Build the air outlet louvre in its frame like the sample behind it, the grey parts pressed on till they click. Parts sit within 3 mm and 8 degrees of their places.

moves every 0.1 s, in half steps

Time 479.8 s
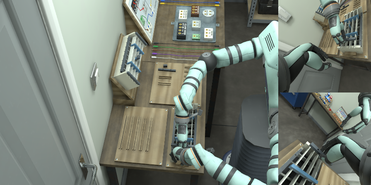C550 R529852465499600496485496401005t513528603i519546604m503546604e565813555 L523834437500600500567500426014t513474604i518447606m503447606e599797380

R507512479
hold
hold
hold
R502498501
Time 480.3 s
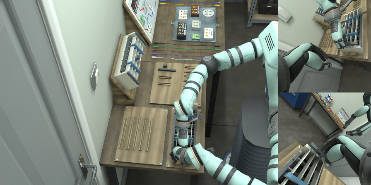C550 R530854462499600495486495401005t513528603i519546604m503546604e566814552 L523834437500600500567500426014t513474604i518447606m503447606e599797380

hold
R502498501502500501500
R503498499504500505500
R504500497506498505500
R504502497507498504500
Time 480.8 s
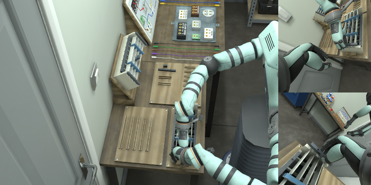C550 R530855462497600498487497401005t513528603i519546604m503546604e566813551 L523834437500600500567500426014t513474604i518447606m503447606e599797380

R503502499
R503502499
R502504501
R503504504
R503504504
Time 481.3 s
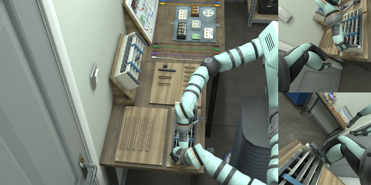C550 R530857461497600499487499401005t513528603i519546604m503546604e567814549 L523834437500600500567500426014t513474604i518447606m503447606e599797380

hold
R504500502
R502500501
R502500501
R504500502
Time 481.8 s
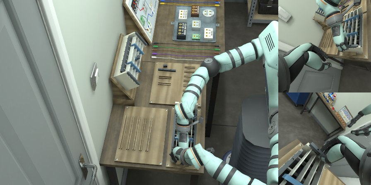C550 R530858461497600499487499401005t513528603i518546604m503546604e567814549 L523834437500600501567500426014t513474604i518447606m503447606e599797380

hold
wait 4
R503496504
hold
hold
Rt501505499i499500500m500499500
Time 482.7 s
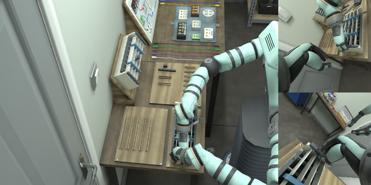C550 R530858461497600499487499401005t513528603i518546604m503546604e567815549 L523834437500600501567500426014t513474604i518447606m503447606e599797380

R503500504t503522492i498490496m501494498
R503506504t505535481i498480489m501489494
R504510502t506538476i498476486m501486492
R502514501t505538476i499475485m500485491
R502516501m500485492
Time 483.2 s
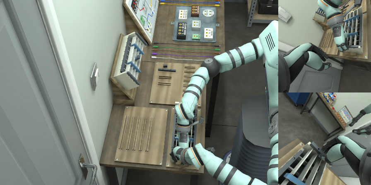C550 R530859462496600499487499401003t513530603i518546604m503546604e567815549 L523833438500600500567500426014t513474604i518447606m503447606e599797380

R502516501502500501500
R502514501t506538476i499476486m500486493
R502506501
R502496501e498492499
R502492501
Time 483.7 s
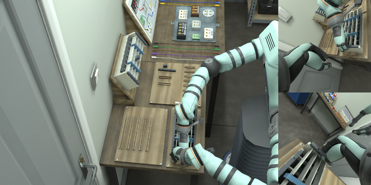C550 R530859461496600500487499401003t513530603i517546604m505546604e567814549 L523834437500600501567500426014t513474604i518447606m503447606e599797380

R502488501
hold
hold
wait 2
Rt502522490i500487494m499493496
R504492502t500499500i500499500m500499500
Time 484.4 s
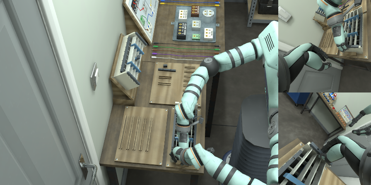C550 R530858461496600500487499401004t514530604i518546604m505546605e567814550 L523833437500600501567500426014t513474604i518447606m503447606e599797380

R504494502i499501500m500501500
Rt500499500i498501500m501502500
Rt500499499i499502499m501502499
R504494502t500499500i500503500m501503500
R502492501t499495500i500508500m500507500
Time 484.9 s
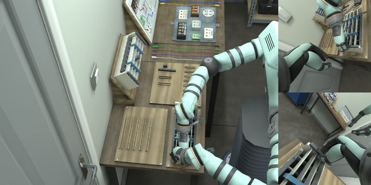C550 R530858461496600500487499401010t514526604i517549604m506549605e567814550 L523833437500600500567500426014t513474604i518447606m503447606e599797380

R502486505i500508501
R502472517t499497500i500505501m498505500
R500462534m498503500
R497470566498502499500
R495482597t500500501
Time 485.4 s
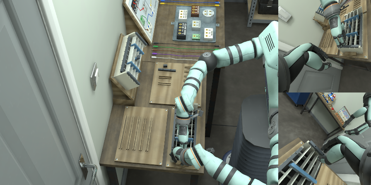C550 R529852469496600499486499401021t513522604i517556605m504556605e565811559 L523834437500600501567500426014t513474604i518447606m503447606e599797380

R493490609i500501500
R495496610
R496498608499500497500
R494498607
R493498609e521502585
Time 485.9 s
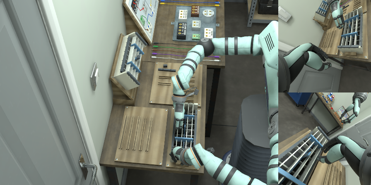C550 R527851499496600498486497401021t513522605i517556605m504556605e567814586 L523834437500600501567500426014t513474604i518447606m503447606e599797380

R495498610
R495498610499502497500
R492500611
R492500611
R493498609
